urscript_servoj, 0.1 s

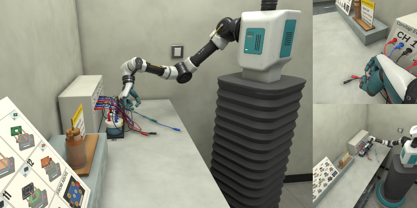R joints 21 37 87 68 -87 4, 478 -338 125, -29 48 -83, 95 21 -21, 5, tips 17 32 106, 18 62 108, 6 43 74, -10 40 66, -21 39 59. Torso joints 452. Base. Camera 1017 562 512, -56 -76 -33, -80 59 0
servoj([0.3656, 0.6507, 1.5215, 1.1836, -1.5116, 0.0643])
rq_move(241)
set_thumb([0.017, 0.032, 0.106])
set_index([0.018, 0.062, 0.108])
set_middle([0.006, 0.043, 0.074])
set_ring([-0.010, 0.040, 0.066])
set_little([-0.021, 0.039, 0.059])
set_torso([0.452])
set_base([0.000, 0.000, 0.0000])

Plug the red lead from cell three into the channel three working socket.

servoj([0.2785, 0.5998, 1.4790, 1.2306, -1.3419, -0.2013])
rq_move(240)
set_middle([0.006, 0.044, 0.073])
set_ring([-0.010, 0.039, 0.066])
set_little([-0.022, 0.040, 0.059])
